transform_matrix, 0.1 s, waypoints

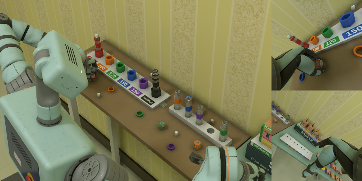R 317 -470 329, 0 0 -100, 100 0 0, 81, tips 13 -10 103, 18 89 104, 3 90 105. L 398 443 20, -1 0 -100, -79 -61 1, 23, tips 12 -21 105, 20 -57 106, 5 -56 106. Base. Camera -212 -875 1237, 39 63 -67, 82 -57 -5
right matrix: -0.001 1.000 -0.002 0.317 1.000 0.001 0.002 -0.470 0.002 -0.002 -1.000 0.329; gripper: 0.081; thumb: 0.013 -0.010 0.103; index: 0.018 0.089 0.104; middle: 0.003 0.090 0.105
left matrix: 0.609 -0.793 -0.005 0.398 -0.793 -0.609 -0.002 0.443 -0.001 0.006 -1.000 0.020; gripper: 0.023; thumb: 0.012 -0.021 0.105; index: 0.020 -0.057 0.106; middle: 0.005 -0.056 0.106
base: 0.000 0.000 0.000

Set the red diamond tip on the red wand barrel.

right matrix: -0.001 1.000 -0.001 0.317 1.000 0.001 0.001 -0.471 0.001 -0.001 -1.000 0.329
left matrix: 0.609 -0.793 -0.004 0.398 -0.793 -0.609 -0.002 0.442 -0.001 0.005 -1.000 0.018; gripper: 0.007; thumb: 0.013 -0.023 0.104; index: 0.020 -0.054 0.105; middle: 0.005 -0.054 0.105
base: 0.000 -0.001 -0.001
